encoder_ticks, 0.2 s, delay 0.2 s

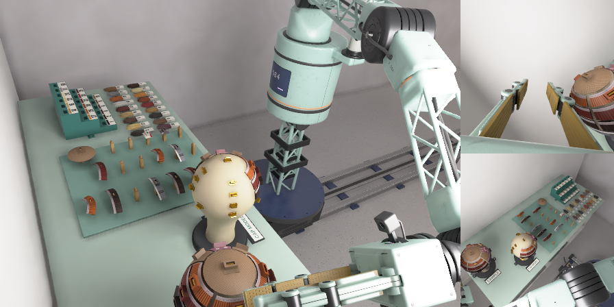R joints -64 83 36 88 -78 -10, 835 881 351, 96 -26 -8, -22 -60 -77, 52. Torso joints 227. Camera 1040 1067 788, -44 -68 -59, -87 49 8
1324,2994,2462,3053,1158,1929,52,227

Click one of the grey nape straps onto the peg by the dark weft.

1340,2902,2668,3008,1236,1958,52,227
